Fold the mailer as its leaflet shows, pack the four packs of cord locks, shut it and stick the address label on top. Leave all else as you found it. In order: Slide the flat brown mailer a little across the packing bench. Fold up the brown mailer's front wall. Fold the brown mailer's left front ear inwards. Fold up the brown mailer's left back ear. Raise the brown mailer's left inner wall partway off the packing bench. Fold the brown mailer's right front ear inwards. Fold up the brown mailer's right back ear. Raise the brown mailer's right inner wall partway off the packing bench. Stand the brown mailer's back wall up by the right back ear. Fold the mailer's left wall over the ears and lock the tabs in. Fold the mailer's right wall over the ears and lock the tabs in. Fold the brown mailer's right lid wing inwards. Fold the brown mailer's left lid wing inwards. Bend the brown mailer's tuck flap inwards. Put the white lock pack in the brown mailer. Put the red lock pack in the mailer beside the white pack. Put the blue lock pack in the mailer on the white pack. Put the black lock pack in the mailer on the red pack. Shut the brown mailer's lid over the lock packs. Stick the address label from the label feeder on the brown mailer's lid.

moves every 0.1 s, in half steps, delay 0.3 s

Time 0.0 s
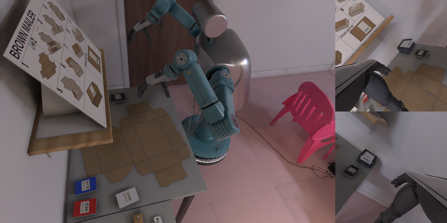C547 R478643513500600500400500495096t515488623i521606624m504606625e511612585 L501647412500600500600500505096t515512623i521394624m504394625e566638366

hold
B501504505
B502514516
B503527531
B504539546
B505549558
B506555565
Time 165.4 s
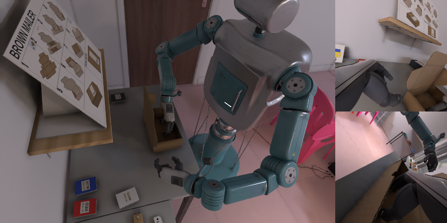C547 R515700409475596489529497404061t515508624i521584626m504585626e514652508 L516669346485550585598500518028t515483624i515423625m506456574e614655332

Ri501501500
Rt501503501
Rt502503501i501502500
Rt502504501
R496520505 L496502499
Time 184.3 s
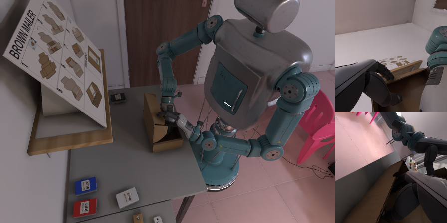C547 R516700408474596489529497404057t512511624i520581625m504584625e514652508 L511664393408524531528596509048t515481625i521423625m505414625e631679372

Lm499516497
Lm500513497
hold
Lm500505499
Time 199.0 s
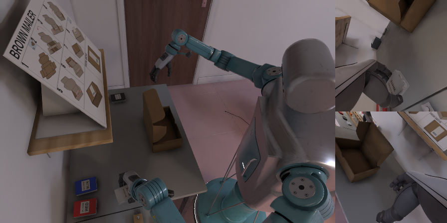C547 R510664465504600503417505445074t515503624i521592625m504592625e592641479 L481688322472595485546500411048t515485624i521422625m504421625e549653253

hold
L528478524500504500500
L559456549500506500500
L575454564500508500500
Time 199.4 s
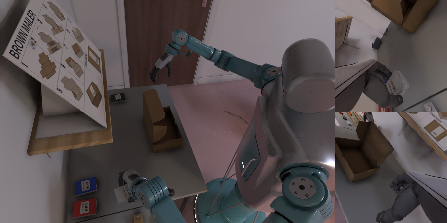C547 R510664465504600503417505445074t515503624i521592625m504592625e592642479 L481686322472595485546500411048t515485624i521422625m504421625e549652253

L579470564501508497500
L581484568501508497500
L581492568501508497500
L583498569501508497500
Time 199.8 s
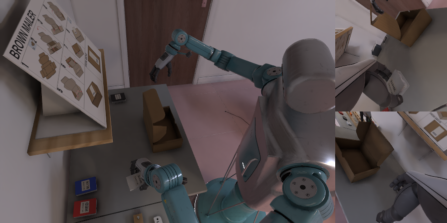C547 R510664465504600503417505445074t515503624i521592625m504592625e592641479 L493679332471595487541500409048t515485624i521422625m504421625e547652254

L583500569501508497500
L584500571501510497500
L583500569501510497500
L581500570501508497500
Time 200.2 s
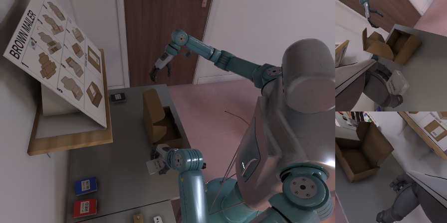C547 R510664465504600503417505445074t515503624i521592625m504592625e592641479 L511677347472595489536500407048t515485624i521422625m504421625e544655262

L571500572499508498500e481514582
L539500582e480504589
L504500592500502500500e481498592
L480500601501502502500
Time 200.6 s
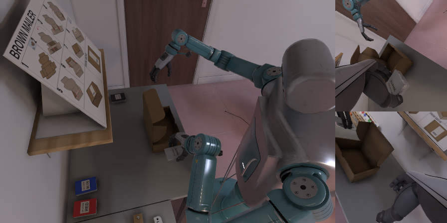C547 R510664465504600503417505445074t515503624i521592625m504592625e592641479 L528677362473596491530500405048t515485624i521422625m504421625e541661276

L470500603
L465498602501500502500
L464500603501500502500
L464500603501500504500
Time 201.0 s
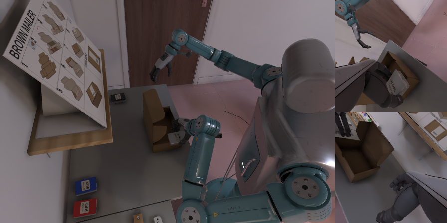C547 R510664465504600503417505445074t515503624i521592625m504592625e592642479 L529677382472596491528500404048t515485624i521422625m504421625e537661295

L465502601e502462580
L462510587501502504500e495448562
L458522565e492450541
L456544531e490468514
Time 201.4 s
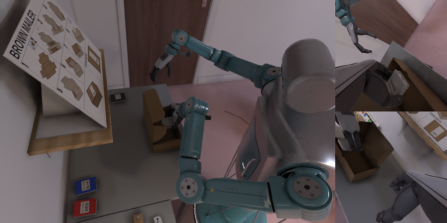C547 R510664465504600503417505445074t515503624i521592625m504592625e592642479 L521678404471595491529499404048t515485624i521422625m504421625e537656315

L459564505e488484492
L467576493e490492485
L479574491e494496489
L492556495e500504496
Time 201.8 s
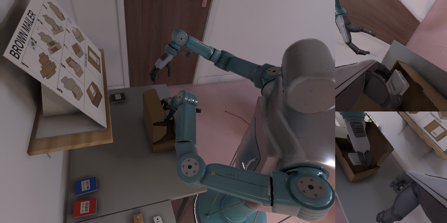C547 R510664465504600503417505445074t515503624i521592625m504592625e592642479 L513684415469595490528499404048t515485624i521422625m504421625e535647325

L497536499e503510501
L500518500
L500506500
hold
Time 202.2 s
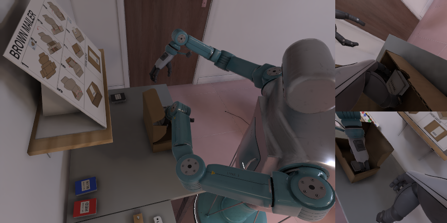C547 R510664465504600503417505445074t515503624i521592625m504592625e592641479 L510698414469595491528500404048t515485624i521422625m504421625e534646323

hold
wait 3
L498498501498498501500
hold
L500498500500500500500
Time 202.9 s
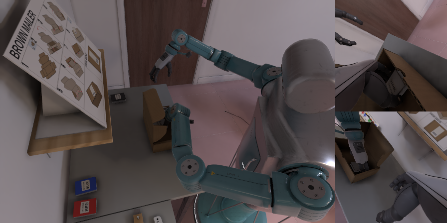C547 R510664465504600503417505445074t515503624i521592625m504592625e592642479 L510699414469595491528500404048t515485624i521422625m504421625e535647323

L500500500
hold
Lt499495500i500503500m500502500
Lt501500500i500501500m500501500
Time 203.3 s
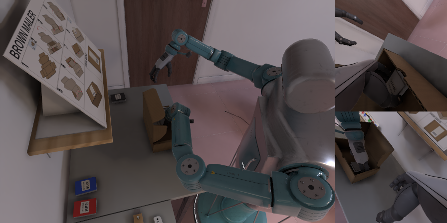C547 R510664465504600503417505445074t515503624i521592625m504592625e592642479 L509699414469595491528500404048t515485624i521422625m504421625e535647323

Lt500501500i500499500m500499500
Lt500501500i500498500m500498500
Lt500501500i500497500m500497500
Lt500502500i500497500m500497500
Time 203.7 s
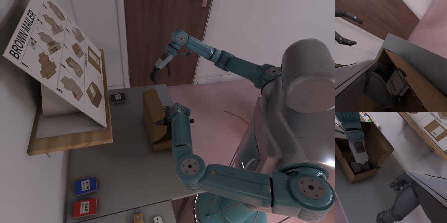C547 R510664465504600503417505445074t515503624i521592625m504592625e592642479 L509699414469595491528500404050t515486624i521422625m504420625e535647323

Lt500504500i500496500m500496500
hold
hold
Li500499500
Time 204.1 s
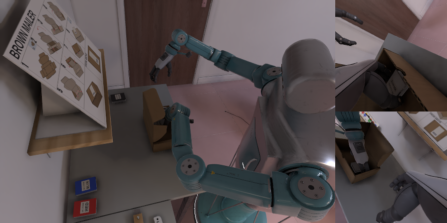C547 R510664465504600503417505445074t515503624i521592625m504592625e592642479 L509699414469595491528500404055t515488624i521418625m504417625e535647323

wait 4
L502486499
L502462499
L510434503
L522414509e485444506
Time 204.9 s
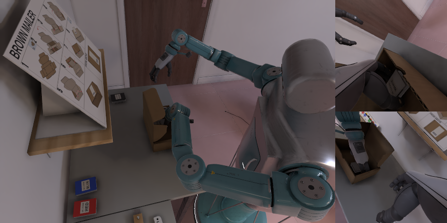C547 R510664465504600503417505445074t515503624i521592625m504592625e592642479 L509699414469595491528500404061t515491624i521416625m504415625e535647323

L538416499t500501500i500499500e482434498
L545436479e482454481
L544462447t500502500i500498500m500499500e481482454
L538484420501500497500e479498427
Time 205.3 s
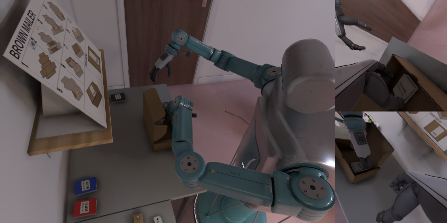C547 R510664465504600503417505445074t515503624i521592625m504592625e592642479 L512687415469595491528500404061t515491624i521416625m504415625e532640323

L534496402t500502500i500498500m500498500
L533502394499500496500
L533502394499500496500t500502500i500498500m500498500
L534502396
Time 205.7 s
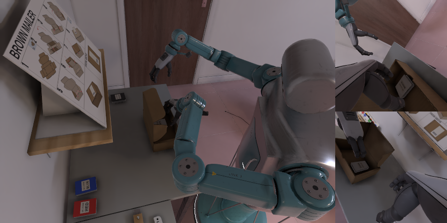C547 R510664465504600503417505445074t515503624i521592625m504592625e592642479 L521677405469595492528501404064t515492624i521414625m504414625e528634314

L530502397499498496500t500503500i500498500m500498500
L524500399e511494402
L498502409499500498500t500504500i500496500m500496500
L459502424498502501500
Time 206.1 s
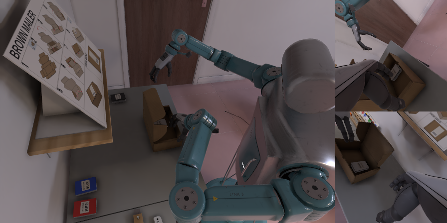C547 R510664465504600503417505445074t515503624i521592625m504592625e592642479 L528677383471595492528501404067t515494624i521412625m504412625e527636294

L427502435497502503500
L410500442498502505500
L406500443498502507500
L406500443498500507500
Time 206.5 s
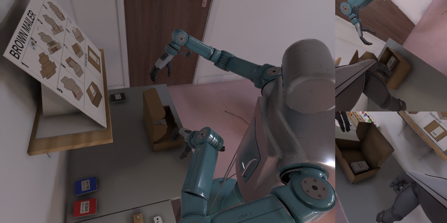C547 R510664465504600503417505445074t515503624i521592625m504592625e592642479 L528677364471595492528500404075t515498624i521408625m504408625e531635273

L406500443498500507500
L406500443498502505500e517482466
L408500442498502505500e514486475
L409502444498502507500e512490481
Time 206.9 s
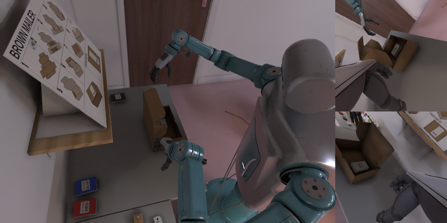C547 R510664465504600503417505445074t515503624i521592625m504592625e592642479 L508677351467594491527500404076t515498624i521408625m504408625e536632260

L411508445498502507500
L412522447498502507500
L415530448498502507500
L415530448498500507500
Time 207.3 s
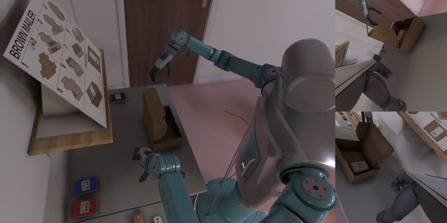C547 R510664465504600503417505445074t515503624i521592625m504592625e592641479 L488677339463592490525500403076t515498624i521408625m504408625e539629255

L414522447498500507500
L411512445498502507500
L410504446498502507500
L409500444498502507500
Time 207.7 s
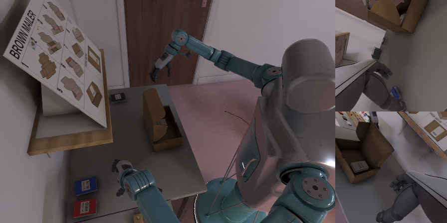C547 R510664465504600503417505445074t515503624i521592625m504592625e592642479 L469682328459591490525500403076t515498624i521408625m504408625e539631255

L425514453498502505500
L453536471
L477540485497500503500
L492522495
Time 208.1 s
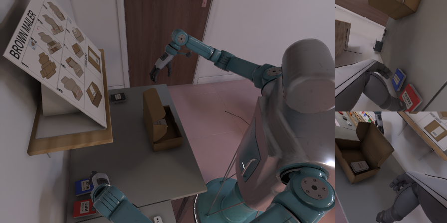C547 R510664465504600503417505445074t515503624i521592625m504592625e592642479 L450684316455589490523501403076t515498624i521408625m504408625e536633261

hold
hold
L501526497500502500500
L503550497500504500500t500498500i500503500m500502500
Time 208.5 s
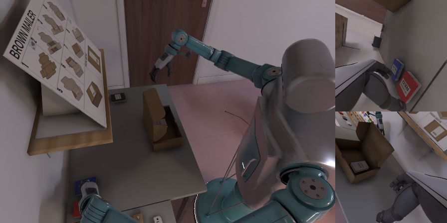C547 R510664465504600503417505445074t515503624i521592625m504592625e592642479 L444690312454588489523500403076t515498624i521408625m504408625e534637267

L503550497500504500500t500496500i500504500m500501500
L502536499t500498500i500502500m500502500e499512509
L500520500
hold
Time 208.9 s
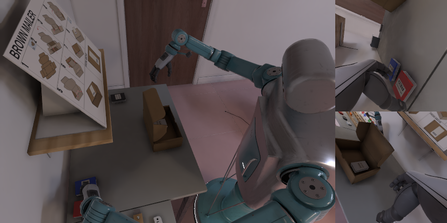C547 R510664465504600503417505445074t515503624i521592625m504592625e592642479 L444695312453588490521500402075t515498624i521408625m504408625e534640268

L500500500
Lt500497500i500504500m500503500
Lt500495500i500506500m500505500
Li500506500m500505500
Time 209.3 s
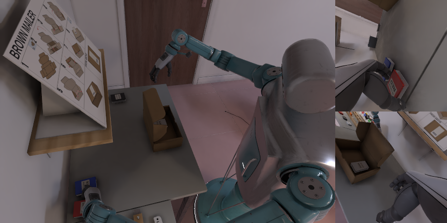C547 R510664465504600503417505445074t515503624i521592625m504592625e592642479 L444700312453588490520500402071t515496624i521411625m504410625e534642269

Lt500496500m500505500
Lt500496500i500503500m500501500
Lt500499500i500500501m500502500
Lt500498500i500503500
Lt500494500i500505500m500503500
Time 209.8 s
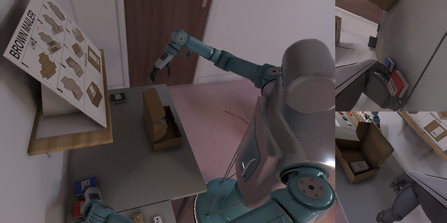C547 R510664465504600503417505445074t515503624i521592625m504592625e592642479 L444700312453588490520500402060t516491624i521417625m504415625e534642269

Lt499496500m500505500
Lt499496500i500504500m500505500
Lt499500500i500501500m501500500
Lt500495500i500503500m500500499
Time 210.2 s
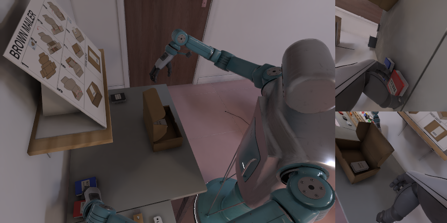C547 R510664465504600503417505445074t515503624i521592625m504592625e592642479 L444700312453588490520500402052t516487624i521421625m504418625e534642269

Lt501491499i500505499m500501499
Lt501489498i500506499m500503499
Lt501490499
Lt501490499i499508499m500505500
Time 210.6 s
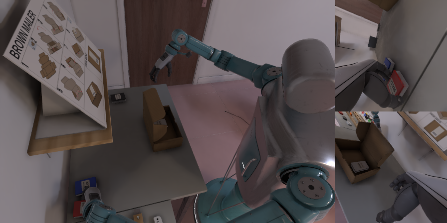C547 R510664465504600503417505445074t515503624i521592625m504592625e592642479 L444700312453588490520500402051t515486625i521422626m504420625e534642269

hold
hold
hold
hold
